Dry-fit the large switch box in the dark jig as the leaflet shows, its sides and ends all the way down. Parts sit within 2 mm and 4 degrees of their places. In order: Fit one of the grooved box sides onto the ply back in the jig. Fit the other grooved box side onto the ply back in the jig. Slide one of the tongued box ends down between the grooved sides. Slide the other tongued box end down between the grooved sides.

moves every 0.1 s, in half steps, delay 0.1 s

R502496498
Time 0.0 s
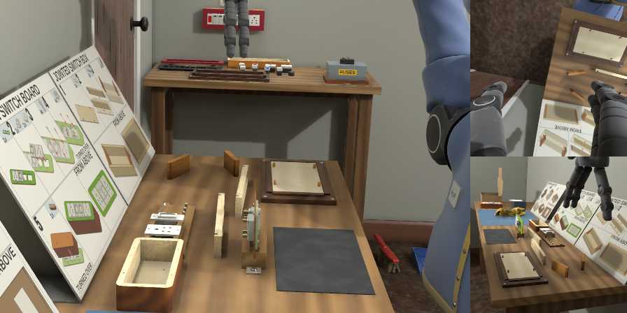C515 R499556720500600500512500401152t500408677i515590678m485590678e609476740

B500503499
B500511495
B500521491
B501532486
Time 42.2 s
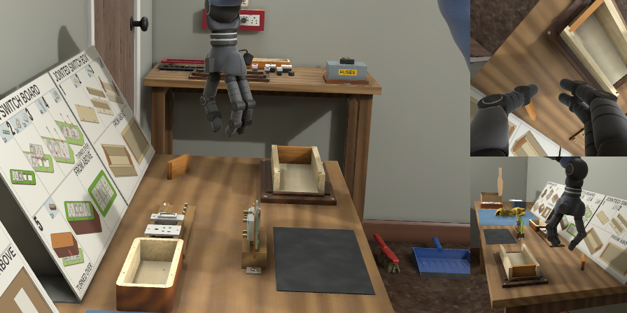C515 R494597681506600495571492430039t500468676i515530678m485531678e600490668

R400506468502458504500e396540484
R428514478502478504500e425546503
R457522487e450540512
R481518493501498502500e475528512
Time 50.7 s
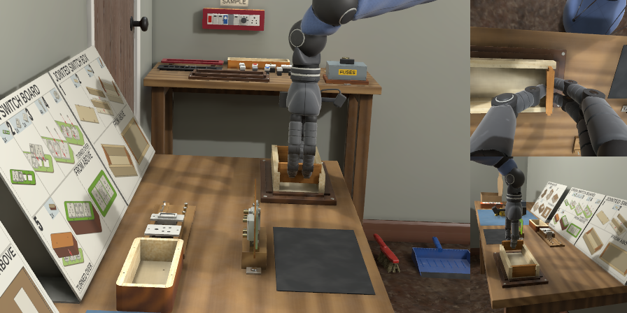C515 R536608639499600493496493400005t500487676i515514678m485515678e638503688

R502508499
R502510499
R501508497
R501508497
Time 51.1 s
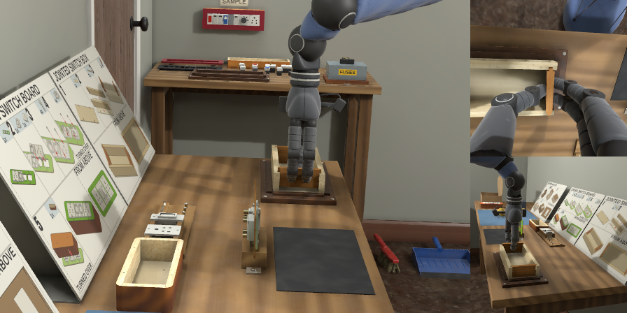C515 R536611639499600493496493400005t500486676i515514678m485515678e637504689

R502508499
R502510499
R501508497
R501496497
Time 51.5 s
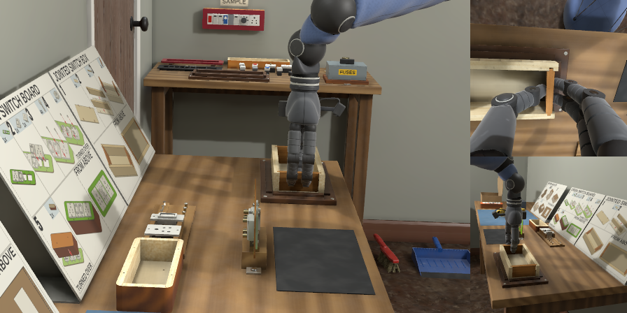C515 R536613639499600493496493400005t500487676i515514678m485515677e637505690

hold
hold
hold
hold
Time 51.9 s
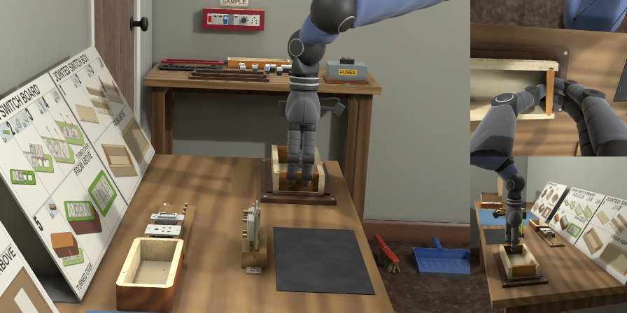C515 R535613639499600493495493400005t500486676i515514678m485515677e637505689

hold
R502498499t500517492i500486494m500486494
Rt500504499i500496499m500497499
Rt500499500i500501500m500501500
Rt500498500i500502500m500502500
Rt500497500i500503500m500503500
Rt500494500i500505500m500505500
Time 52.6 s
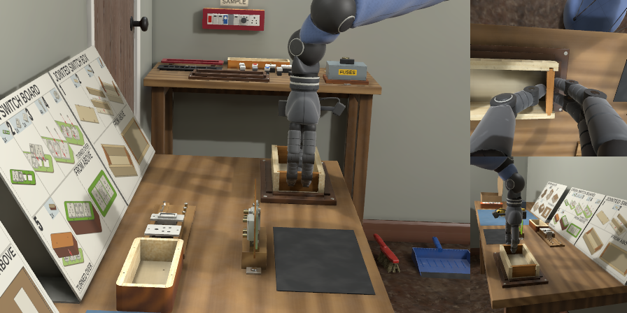C515 R535612639499600493496493400010t500484676i515517678m485518678e637505690

Rt500485500i500513500m500513500
Rt500484500i500515500m500514500
Ri500511500m500510500
hold
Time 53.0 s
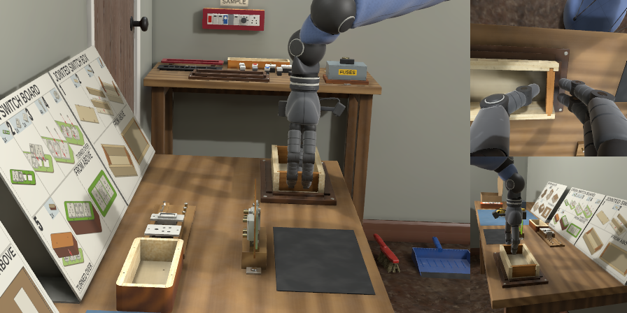C515 R536613639499600493496493400038t500469677i515530678m485530678e637505690

Rt500498500
hold
R501494497
R501482497
R503462497
R503434497
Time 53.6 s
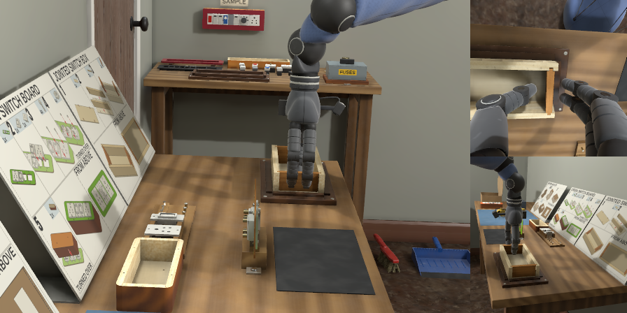C515 R535611639499600493496493400044t500466677i515533678m485532678e637504689

R501412497
R501396497
R501398497
R501418497
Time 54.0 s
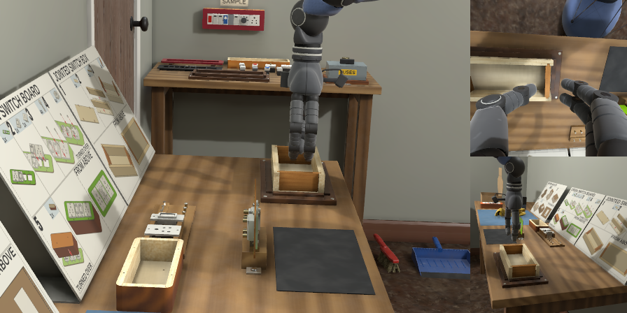C515 R536595639498600493496493400044t500466677i515533678m485532678e642497683

R501444497
R502464499
R502480499
R501488497
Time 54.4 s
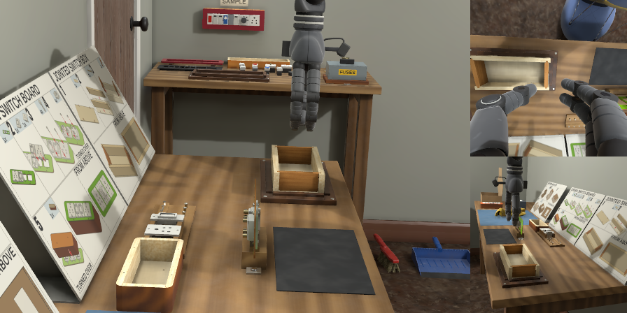C515 R536581639498600493496493400044t500466677i515533678m485532678e645491677

R501492497
hold
hold
hold
